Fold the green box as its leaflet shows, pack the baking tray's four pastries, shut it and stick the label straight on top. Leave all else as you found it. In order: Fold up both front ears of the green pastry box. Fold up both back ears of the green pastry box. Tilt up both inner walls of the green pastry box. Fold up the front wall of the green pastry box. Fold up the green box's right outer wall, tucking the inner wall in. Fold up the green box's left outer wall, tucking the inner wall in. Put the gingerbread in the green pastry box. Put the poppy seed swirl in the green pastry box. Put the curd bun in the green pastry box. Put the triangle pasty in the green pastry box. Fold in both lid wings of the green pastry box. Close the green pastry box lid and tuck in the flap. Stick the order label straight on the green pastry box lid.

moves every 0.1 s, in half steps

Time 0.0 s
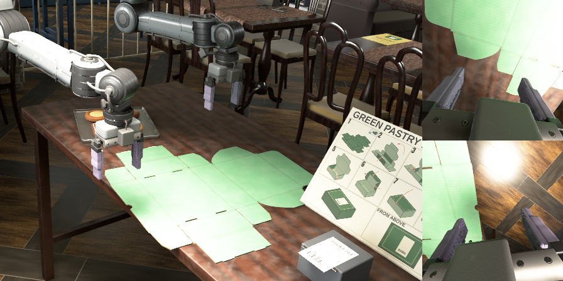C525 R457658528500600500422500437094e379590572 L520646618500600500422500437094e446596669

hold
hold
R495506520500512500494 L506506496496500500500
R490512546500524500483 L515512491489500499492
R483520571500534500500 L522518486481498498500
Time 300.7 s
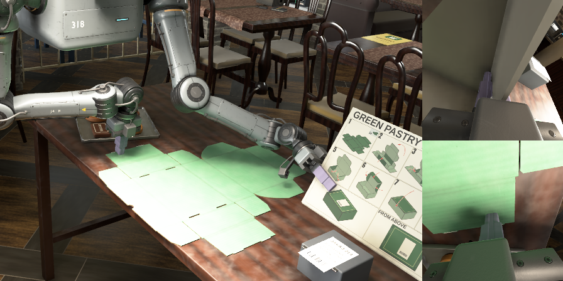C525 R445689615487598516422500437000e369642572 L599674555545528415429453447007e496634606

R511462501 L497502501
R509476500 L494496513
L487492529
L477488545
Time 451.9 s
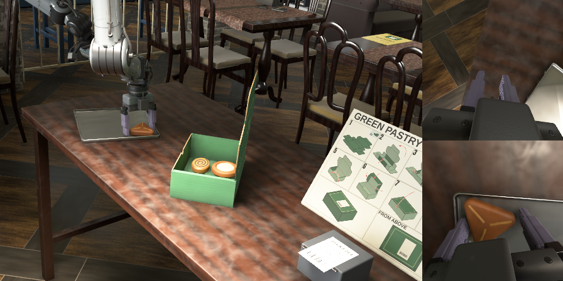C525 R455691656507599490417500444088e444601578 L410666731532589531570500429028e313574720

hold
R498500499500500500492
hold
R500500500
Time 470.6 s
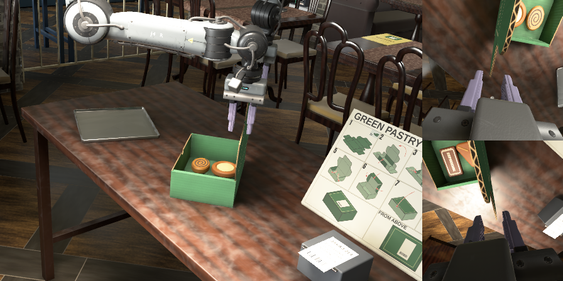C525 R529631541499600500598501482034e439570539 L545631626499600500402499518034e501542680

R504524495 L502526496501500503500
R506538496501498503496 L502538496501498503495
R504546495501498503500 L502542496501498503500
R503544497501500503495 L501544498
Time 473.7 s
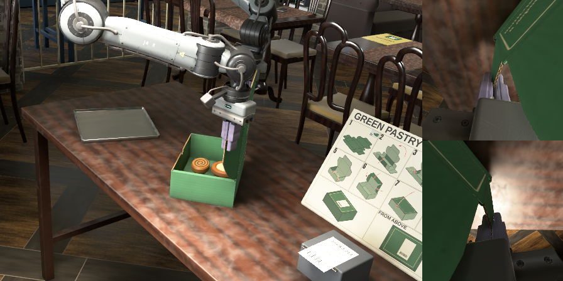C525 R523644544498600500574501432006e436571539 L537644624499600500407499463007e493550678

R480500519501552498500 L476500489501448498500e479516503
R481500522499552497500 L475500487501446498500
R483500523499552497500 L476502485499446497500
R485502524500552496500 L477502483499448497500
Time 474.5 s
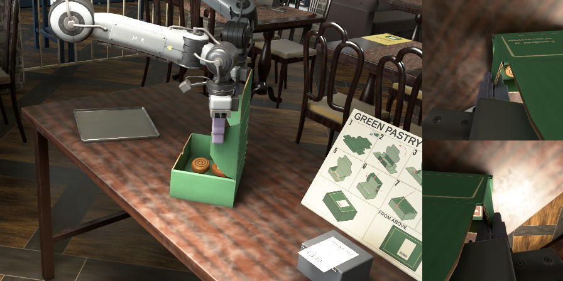C525 R516645554505600499501499400006e428571544 L528645617505600499464501407007e479559678

R495504526503548493500 L488504479495450496500
R497502521503542495500 L490502482495458496500
R497502516501532494500 L492504488497468492505
R496504509501516494500 L494508493496484480500
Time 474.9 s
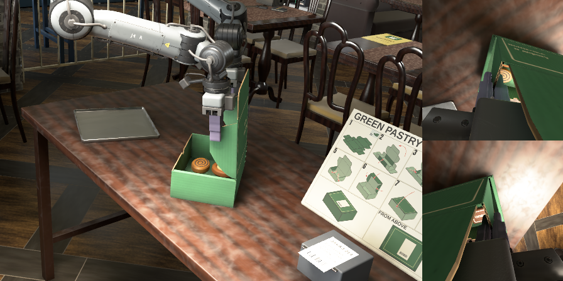C525 R516646558509600498473500404006e426570549 L526646613511599499492500400007e473563677

R492506503500504491500 L491514500494496469500
R490506502499498488500 L486520502496502461500
R488508501499496488500e468496516 L485520500495504458500
R488508501497498488500 L484520501493504457500
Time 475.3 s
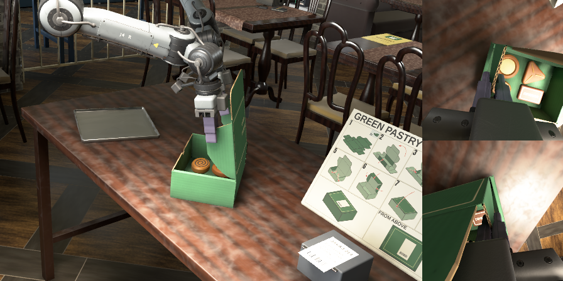C525 R513647558518598497474502403006e420570552 L523650614539592495492498400012e473558690

R486510502496498485500 L487520505496504456500
R486512502497496483500 L485520504496504456500e538488480
R484514501497496483500 L488522503495504454500
R484514501496496480500 L491524505495504449500
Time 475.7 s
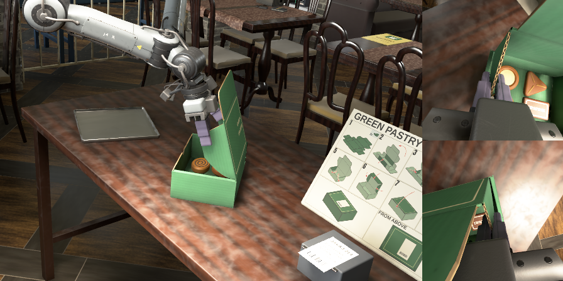C525 R510650559531595494476502403006e411568553 L521655615567573491490498401012e480556687

R485514500495496482500 L492522503495504449500
R487514500496498485500 L493520501496504452500
R490512502497498488500 L496518498496504456500
R493508501500498491500 L496514498497504463500
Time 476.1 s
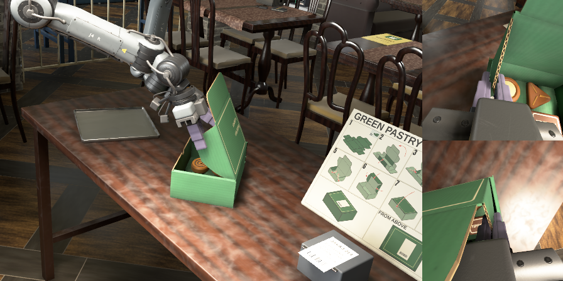C525 R508653559542590492478502402006e404567553 L520659615588546487486497401012e470565670

R495506502499498493500 L496512498499502469500
R496504500 L496508498499502478497
R497502501
L502500501501500498500
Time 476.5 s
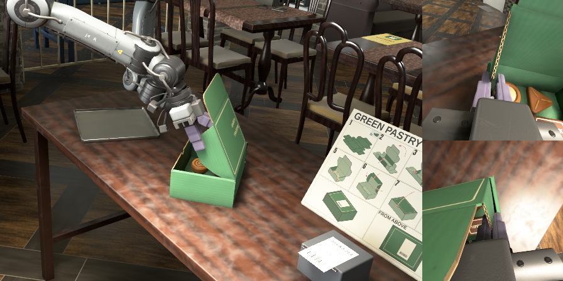C525 R507653559544589492479501402006e403566553 L519660616593534486485498401010e457569657

L502500501
L498500499500500500497
hold
R500502500501500498500
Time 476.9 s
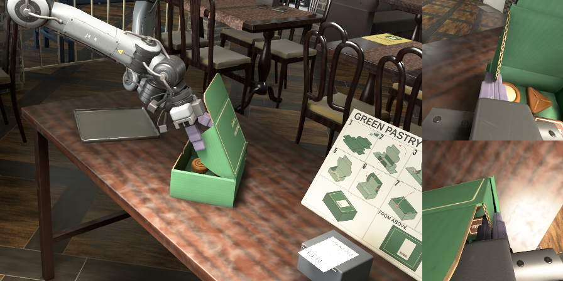C525 R507653559544589492479502402006e403566553 L519660615593534486485498401003e456569657

L502500501502500501497
hold
hold
L499502502500498500505
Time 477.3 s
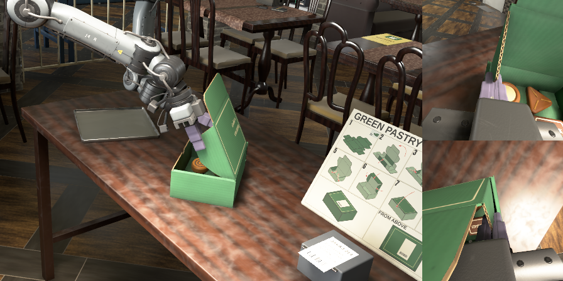C525 R507653559544589492479502402006e402566553 L519660615593534485485498401002e457569657

hold
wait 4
R500500500500500500517
hold
hold
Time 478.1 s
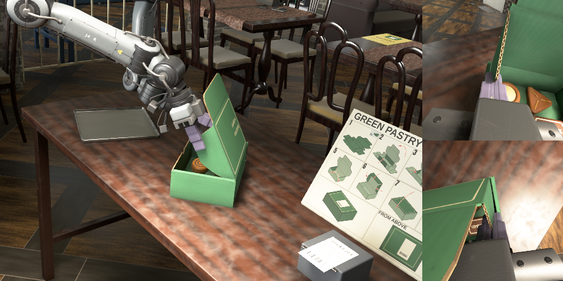C525 R507653559545589492480502402006e402566553 L519660615593534485485498401002e456569657

hold
hold
hold
R500500500e502502486
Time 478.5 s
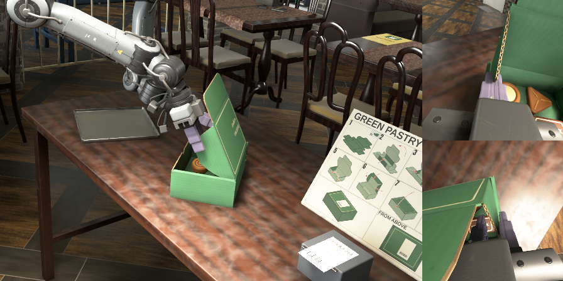C525 R507654559545589492479502402023e402566553 L519660615593534485485498401002e456569657

Re506508454 L500500500
Re511512433
Re516510426
Re521506426
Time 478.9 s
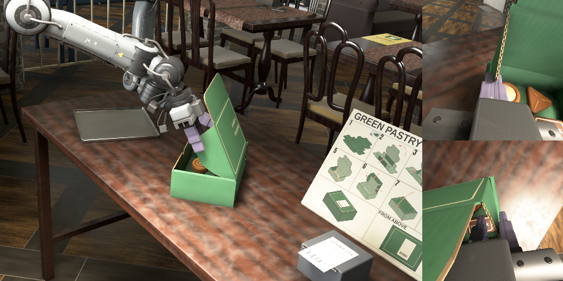C525 R507653559545589492479502402023e405568540 L519660615593534486485498401002e456569657

Re526502428
Re529500432
Re535498434
Re537496438
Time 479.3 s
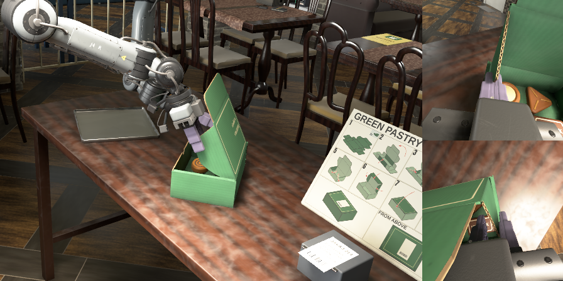C525 R507654559545589492479502402023e411568524 L519660615593534486486498401002e456569657

Re537494442
R495490502e526492453
R482468505e502492466
R472444509
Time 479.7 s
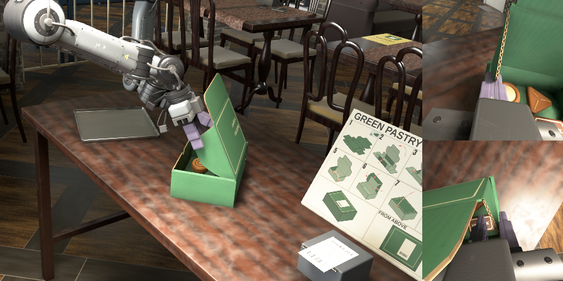C525 R505650559545589492479502402023e416567514 L519660615593534486486498401002e456569657

R463424509
R461410508
R461404508
R467410509497496501500
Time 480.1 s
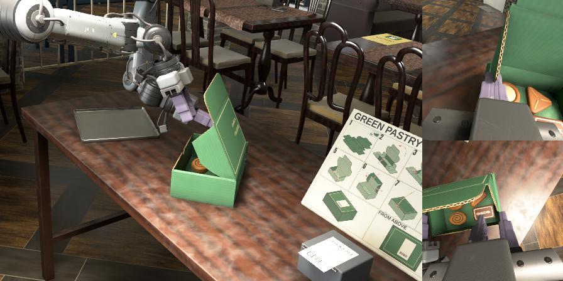C525 R497631562545589493479502402023e413564506 L519660615593534486486498401002e456569657

R476418513493488501500
R494442523489474504500e586498485
R514472531485458509500e575496490
R531490532481448509500
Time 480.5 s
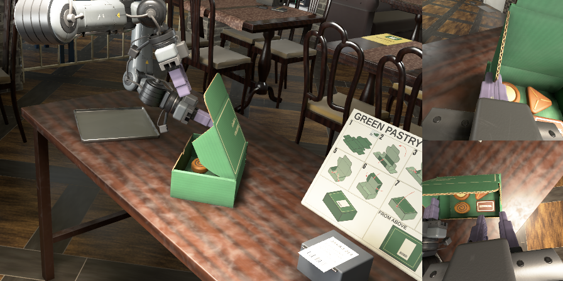C525 R495618566543590495499495400023e428563501 L519660615593534486486498401002e456569657

R532494537480446511500
R530492536482448511500
R532492535482448510500
R530494536482446510500
